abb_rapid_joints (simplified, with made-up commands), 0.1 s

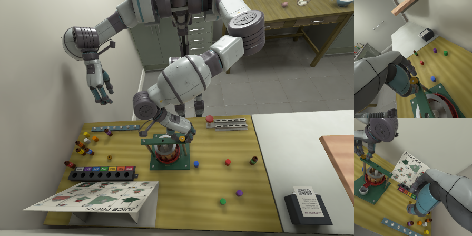R joints 41 68 -16 131 60 -89 43, 538 -352 367, 3 0 -100, 100 0 3, 41, tips 21 27 153, 34 89 154, 9 88 155. L joints 103 9 -107 76 84 -108 153, 712 -15 237, 0 -1 -100, -4 -100 1, 27, tips 21 -34 153, 34 -83 154, 9 -80 155. Torso joints 570. Base. Camera 1045 54 899, -55 -12 -82, -2 99 -13
T_ROB_R: MoveAbsJ [40.5,68.2,-15.9,130.8,60.4,-89.4,43.3], v10, fine, tool0;
T_ROB_R: g_MoveTo 40.7;
T_ROB_R: Set_thumb [21.1,27.5,153.3];
T_ROB_R: Set_index [33.5,88.7,154.5];
T_ROB_R: Set_middle [9.2,88.4,154.7];
T_ROB_L: MoveAbsJ [102.6,8.6,-107.4,76.5,84.0,-108.5,152.8], v10, fine, tool0;
T_ROB_L: g_MoveTo 26.5;
T_ROB_L: Set_thumb [21.4,-34.3,153.2];
T_ROB_L: Set_index [33.5,-83.0,154.4];
T_ROB_L: Set_middle [9.0,-79.6,154.9];
Set_torso [570.4];
Set_base [0.0,0.0,0.0];

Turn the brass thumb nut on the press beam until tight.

T_ROB_R: MoveAbsJ [40.4,68.3,-15.8,130.8,60.4,-89.3,43.3], v20, fine, tool0;
T_ROB_R: g_MoveTo 40.6;
T_ROB_R: Set_thumb [20.9,27.7,153.3];
T_ROB_R: Set_index [33.4,88.5,154.8];
T_ROB_R: Set_middle [9.1,88.6,154.8];
T_ROB_L: MoveAbsJ [102.6,8.7,-107.4,76.7,83.7,-108.4,152.7], v20, fine, tool0;
T_ROB_L: g_MoveTo 21.3;
T_ROB_L: Set_thumb [20.9,-37.5,153.5];
T_ROB_L: Set_index [33.5,-78.4,154.4];
T_ROB_L: Set_middle [9.0,-80.1,154.7];
